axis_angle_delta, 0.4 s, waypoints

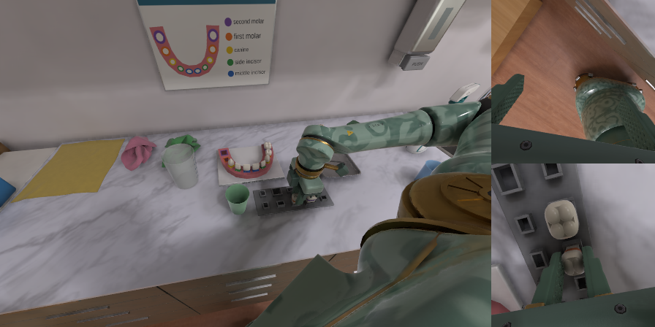R 312 -373 42, 1 0 -100, -87 49 -1, 22. L 406 336 56, 0 0 -100, 0 -100 0, 110. Base. Head -38 45. Camera 158 -50 508, 56 -43 -71, -61 -79 0

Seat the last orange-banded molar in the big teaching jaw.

right position: 1.5 0.5 7.6; rotation: 0.06 0.04 -1.00 4.4; gripper: 1.5
left position: 0.0 0.0 0.0
head: 0.1 0.0
